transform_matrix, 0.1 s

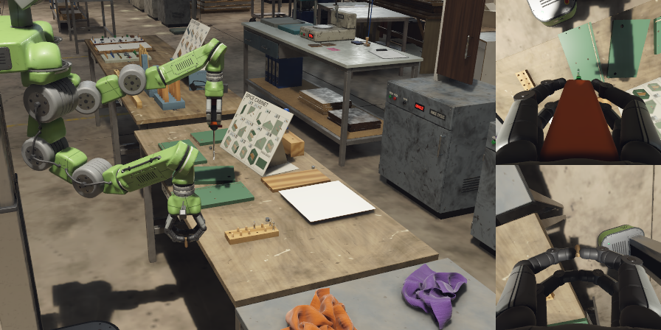R 387 -462 171, 0 1 -100, -96 27 1, 2, tips 18 -10 130, 18 9 130, -18 6 129, -18 -6 129. L 646 73 341, -3 1 -100, 34 94 0, 35, tips 18 26 146, 18 -25 146, -18 -25 146, -18 25 146. Base. Camera 59 -1834 988, 33 86 -39, 94 -35 0
right matrix: -0.273 -0.962 -0.004 0.387 -0.962 0.273 0.006 -0.462 -0.005 0.006 -1.000 0.171; gripper: 0.002; thumb: 0.018 -0.010 0.130; index: 0.018 0.009 0.130; middle: -0.018 0.006 0.129; ring: -0.018 -0.006 0.129
left matrix: -0.941 0.338 -0.027 0.646 0.338 0.941 0.011 0.073 0.029 0.001 -1.000 0.341; gripper: 0.035; thumb: 0.018 0.026 0.146; index: 0.018 -0.025 0.146; middle: -0.018 -0.025 0.146; ring: -0.018 0.025 0.146
base: 0.000 0.000 0.000

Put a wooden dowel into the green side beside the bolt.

right matrix: -0.273 -0.962 -0.006 0.389 -0.962 0.273 0.001 -0.458 0.001 0.006 -1.000 0.173; gripper: 0.000; thumb: 0.018 -0.001 0.125; index: 0.018 -0.005 0.122; middle: -0.018 -0.005 0.122; ring: -0.018 0.005 0.122
left matrix: -0.941 0.337 -0.029 0.647 0.337 0.941 0.007 0.078 0.029 -0.003 -1.000 0.341; gripper: 0.020; thumb: 0.018 -0.004 0.133; index: 0.019 0.018 0.122; middle: -0.017 0.019 0.121; ring: -0.017 -0.017 0.122
base: 0.011 0.032 0.001
